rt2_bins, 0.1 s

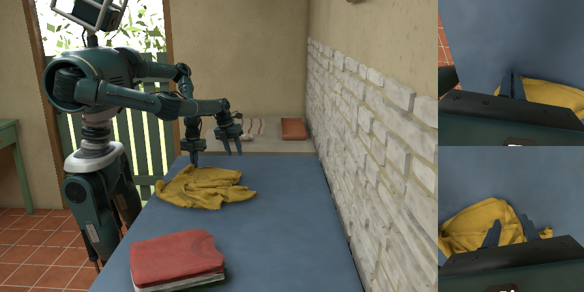R 513 157 918, 24 6 -97, 90 -40 19, 43. L 312 257 821, -1 0 -100, 99 -13 -1, 4. Base. Camera 688 -1304 1449, -15 93 -32, 99 15 -4

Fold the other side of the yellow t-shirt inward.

0 128 126 126 131 128 114 155 128 128 128 128 128 128 241 128 128 128
